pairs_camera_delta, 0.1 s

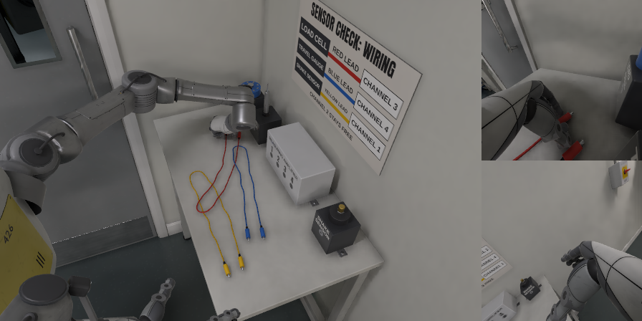R -68 227 570, 41 -20 89, 87 39 -32, 104, tips 9 -10 133, 25 112 135, 7 113 135, -11 113 131. L -56 -108 1357, 15 36 92, 94 25 -25, 7, tips 17 -34 122, 18 -67 124, 7 -47 80, -11 -44 71. Camera 894, 0 -70 -71

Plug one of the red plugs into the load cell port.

R: position x=+0 y=+0 z=+0 | L: position x=+1 y=+1 z=+1 rotation rx=+0.0 ry=+0.1 rz=+0.1 grip=-6 thumb thumb_x=+1 thumb_y=-5 thumb_z=+0 index index_x=+1 index_y=+5 index_z=+0 middle middle_x=+0 middle_y=-1 middle_z=+0 ring ring_x=+0 ring_y=+0 ring_z=+0
